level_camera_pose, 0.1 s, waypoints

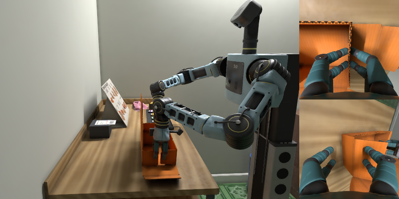R 52 397 1133, 4 84 -54, 6 -54 -84, 72, tips 19 -44 131, 19 43 131, -19 43 131, -19 -43 131. L 38 445 884, -7 100 -1, 6 0 -100, 0, tips 18 6 130, 19 -8 126, -19 -7 126, -19 7 127. Base. Camera 490, 0 22 98, 100 1 0
R513599533504584446506446416072t500500500i500500500m500500500r500500500 L510611471493600499506500400000t500500500i500500500m500500500r500500500 B500500500

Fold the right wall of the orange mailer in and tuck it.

R513600532504584447506446416062t500508491i500491488m500492488r500509488 L510611471494600499506500400000t500491496i500510494m500512494r500488494 B500501501
